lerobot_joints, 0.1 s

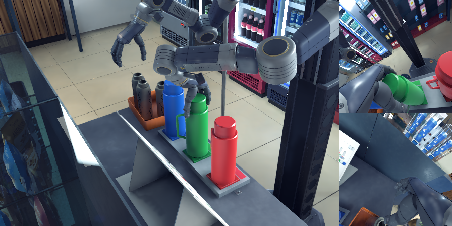R joints 76 39 -57 107 35 -87 7, 464 -394 301, 0 0 -100, 98 -18 0, 79, tips 15 0 124, 21 93 125, 4 93 125, -12 94 121, -27 92 108. L joints -13 70 -81 43 103 -97 -115, 402 -94 215, 1 1 -100, 98 18 1, 86, tips 15 4 124, 21 -97 125, 4 -97 126, -13 -97 122, -28 -98 106. Torso joints 796. Base. Camera 1020 658 844, -46 -69 -55, -81 59 -6
{"right_j1.pos": 76.4, "right_j2.pos": 39.4, "right_j3.pos": -56.5, "right_j4.pos": 107.2, "right_j5.pos": 34.6, "right_j6.pos": -87.4, "right_j7.pos": 7.0, "right_grip.pos": 82, "right_thumb_x.pos": 15.0, "right_thumb_y.pos": -0.2, "right_thumb_z.pos": 124.3, "right_index_x.pos": 21.4, "right_index_y.pos": 93.1, "right_index_z.pos": 125.4, "right_middle_x.pos": 4.3, "right_middle_y.pos": 93.5, "right_middle_z.pos": 125.2, "right_ring_x.pos": -12.2, "right_ring_y.pos": 93.9, "right_ring_z.pos": 121.4, "right_little_x.pos": -27.2, "right_little_y.pos": 92.0, "right_little_z.pos": 108.2, "left_j1.pos": -12.6, "left_j2.pos": 70.2, "left_j3.pos": -81.1, "left_j4.pos": 42.8, "left_j5.pos": 103.1, "left_j6.pos": -97.1, "left_j7.pos": -114.6, "left_grip.pos": 90, "left_thumb_x.pos": 14.9, "left_thumb_y.pos": 3.6, "left_thumb_z.pos": 124.1, "left_index_x.pos": 21.3, "left_index_y.pos": -97.5, "left_index_z.pos": 125.4, "left_middle_x.pos": 4.3, "left_middle_y.pos": -97.4, "left_middle_z.pos": 125.6, "left_ring_x.pos": -12.7, "left_ring_y.pos": -97.4, "left_ring_z.pos": 121.7, "left_little_x.pos": -28.1, "left_little_y.pos": -98.1, "left_little_z.pos": 105.6, "t1.pos": 796.3, "forward.pos": 0.0, "left.pos": 0.0, "turn_left.pos": 0.0}

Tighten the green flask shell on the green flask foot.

{"right_j1.pos": 76.6, "right_j2.pos": 39.3, "right_j3.pos": -56.5, "right_j4.pos": 107.3, "right_j5.pos": 34.6, "right_j6.pos": -87.3, "right_j7.pos": 6.9, "right_grip.pos": 81, "right_thumb_x.pos": 15.1, "right_thumb_y.pos": -0.1, "right_thumb_z.pos": 124.3, "right_index_x.pos": 21.4, "right_index_y.pos": 92.6, "right_index_z.pos": 125.4, "right_middle_x.pos": 4.4, "right_middle_y.pos": 93.5, "right_middle_z.pos": 125.2, "right_ring_x.pos": -12.1, "right_ring_y.pos": 94.4, "right_ring_z.pos": 122.0, "right_little_x.pos": -28.0, "right_little_y.pos": 95.0, "right_little_z.pos": 107.2, "left_j1.pos": -1.0, "left_j2.pos": 65.8, "left_j3.pos": -80.0, "left_j4.pos": 57.6, "left_j5.pos": 101.4, "left_j6.pos": -83.5, "left_j7.pos": -89.8, "left_grip.pos": 90, "left_thumb_x.pos": 14.8, "left_thumb_y.pos": 4.3, "left_thumb_z.pos": 124.1, "left_index_x.pos": 21.3, "left_index_y.pos": -98.4, "left_index_z.pos": 125.4, "left_middle_x.pos": 4.4, "left_middle_y.pos": -97.4, "left_middle_z.pos": 125.6, "left_ring_x.pos": -12.6, "left_ring_y.pos": -96.8, "left_ring_z.pos": 121.7, "left_little_x.pos": -27.7, "left_little_y.pos": -97.8, "left_little_z.pos": 105.9, "t1.pos": 796.8, "forward.pos": 0.2, "left.pos": 0.0, "turn_left.pos": 0.0}
